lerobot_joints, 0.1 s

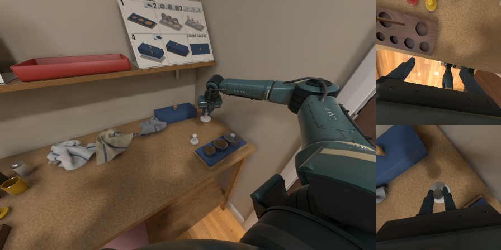R joints 104 64 -108 85 -103 67 -130, 570 -452 166, 39 -18 -90, -43 -90 -1, 23. L joints 124 69 -108 113 107 -98 44, 388 319 258, 0 0 -100, 0 -100 0, 110. Torso joints 334. Base. Head -32 36. Camera 104 -46 519, 69 -43 -58, -52 -85 0
{"right_j1.pos": 103.5, "right_j2.pos": 63.8, "right_j3.pos": -108.0, "right_j4.pos": 85.1, "right_j5.pos": -102.7, "right_j6.pos": 67.2, "right_j7.pos": -129.7, "right_grip.pos": 21, "left_j1.pos": 124.3, "left_j2.pos": 68.6, "left_j3.pos": -108.1, "left_j4.pos": 113.2, "left_j5.pos": 106.7, "left_j6.pos": -98.1, "left_j7.pos": 43.9, "left_grip.pos": 100, "t1.pos": 334.3, "forward.pos": 0.0, "left.pos": 0.0, "turn_left.pos": 0.0, "pan.pos": -31.6, "tilt.pos": 35.5}

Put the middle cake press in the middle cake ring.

{"right_j1.pos": 104.8, "right_j2.pos": 69.3, "right_j3.pos": -107.9, "right_j4.pos": 94.1, "right_j5.pos": -104.8, "right_j6.pos": 69.6, "right_j7.pos": -126.3, "right_grip.pos": 18, "left_j1.pos": 124.3, "left_j2.pos": 68.6, "left_j3.pos": -108.1, "left_j4.pos": 113.2, "left_j5.pos": 106.7, "left_j6.pos": -98.1, "left_j7.pos": 43.9, "left_grip.pos": 100, "t1.pos": 334.3, "forward.pos": -0.2, "left.pos": -0.1, "turn_left.pos": 0.0, "pan.pos": -31.5, "tilt.pos": 35.6}
